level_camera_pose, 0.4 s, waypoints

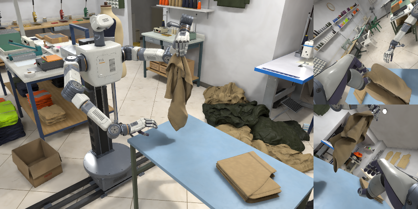R -36 800 1228, 72 65 26, 60 -76 23, 56, tips 15 11 124, 22 82 126, 4 82 125, -13 83 121, -27 85 109. L 130 423 1454, -4 98 -17, 25 17 95, 0, tips 16 -33 123, 21 -47 125, 3 -44 124, -12 -47 122, -28 -88 110. Base. Camera 1725, 0 46 89, 100 0 0
R491700557572565526560424523056t500500500i500500500m500500500r500500500l500500500 L533606614496598483525517595000t500500500i500500500m500500500r500500500l500500500 B500500500

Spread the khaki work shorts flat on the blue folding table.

R491699557572565526560424523056m500500501 L532605614496599483525517595000t503470486i497518491m502506496r500499500l500499500
